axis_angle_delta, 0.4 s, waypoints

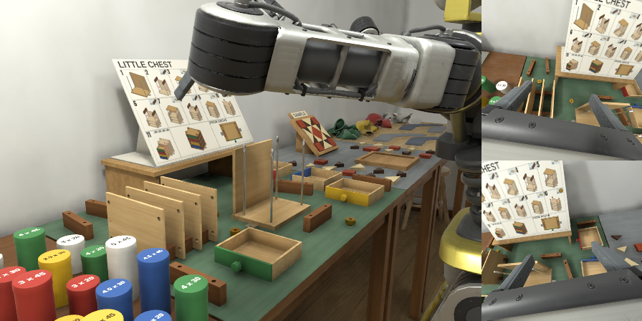R 484 -213 330, 76 9 -64, 12 -99 0, 110. L 484 213 329, 76 -9 -64, -12 -99 0, 110. Base. Camera -81 826 383, 59 -77 -23, -79 -61 0

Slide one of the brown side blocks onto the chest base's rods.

right position: -0.1 0.0 -0.9; rotation: -0.01 0.05 1.00 0.5; gripper: 7.0
left position: 0.0 -0.3 0.1; rotation: -0.56 -0.70 -0.44 2.3; gripper: 7.0
base: 0.0 0.0 0.0
